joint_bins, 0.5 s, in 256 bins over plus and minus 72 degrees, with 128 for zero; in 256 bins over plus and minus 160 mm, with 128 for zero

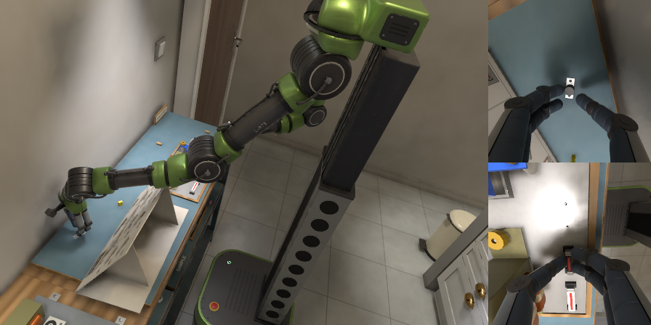R joints -39 -17 101 -30 -50 -129, 366 -42 49, 5 4 -100, -100 -4 -5, 5, tips 0 -12 146, 12 10 146, -12 9 146. L joints 21 30 46 31 -54 120, 634 399 60, -8 4 -100, 90 -42 -9, 17, tips 0 17 145, 12 -16 147, -12 -16 147. Torso joints 832. Base. Camera 132 1035 1021, 6 -78 -62, -95 -24 21

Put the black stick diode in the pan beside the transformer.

128 128 129 128 127 127 0 128 128 128 128 128 128 128 129 128 128 128 128 128 128 128 33 128 128 128 128 128 128 128 128 128 128 128 128 128
